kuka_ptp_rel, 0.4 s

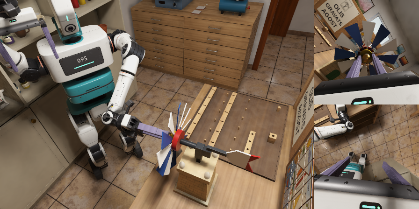R joints 166 23 -124 74 -27 115 -136, 331 -172 516, 0 0 -100, 0 -100 0, 128. L joints 106 -7 -136 71 36 -93 -169, 709 128 269, 84 55 5, 19 -37 91, 41. Torso joints 377. Base. Camera 1122 -105 888, -65 32 -69, 51 86 -8

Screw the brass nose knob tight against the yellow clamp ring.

L: PTP_REL {A1 -2.06, A2 2.40, A3 4.35, A4 0.49, A5 -4.55, A6 -1.65, A7 17.60}
